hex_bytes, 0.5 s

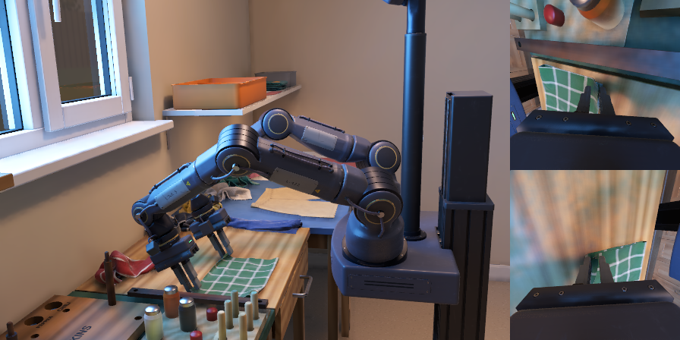R -107 569 1388, 44 89 -11, 86 -46 -22, 15. L -180 571 1175, 44 89 -11, -86 45 22, 15. Base. Camera 1353, -1 23 97, 100 4 0

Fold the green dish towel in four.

7FA78B7DEA04803801DDC8058647D260880280FDCF800800800
